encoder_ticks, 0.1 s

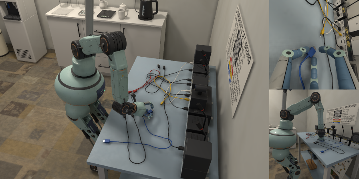R joints 40 51 115 -96 -60 71, 422 -117 25, 51 64 -57, 86 -34 39, 31, tips 0 -24 147, 20 12 146, -21 12 146. Torso joints 286. Base. Camera 596 -1158 1027, -20 76 -62, 97 25 0
2500,2630,3357,961,1365,2854,31,0,-24,147,20,12,146,-21,12,146,286,0,0,2048

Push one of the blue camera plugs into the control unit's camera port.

2499,2641,3351,965,1366,2849,21,0,-17,146,16,9,146,-17,10,146,286,0,0,2048
